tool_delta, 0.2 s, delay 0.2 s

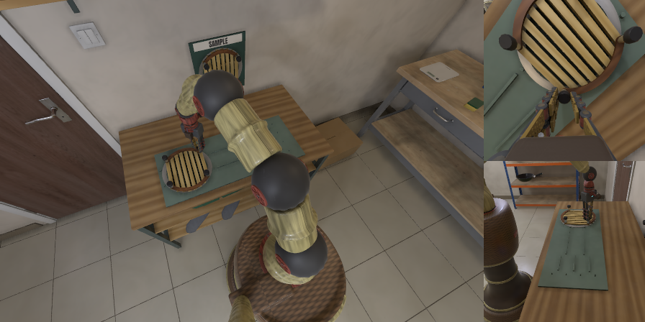R -227 863 599, 0 100 1, -93 -1 37, 27. Camera 938, 0 86 51, 100 0 0

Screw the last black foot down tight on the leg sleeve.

R500500502500500605494
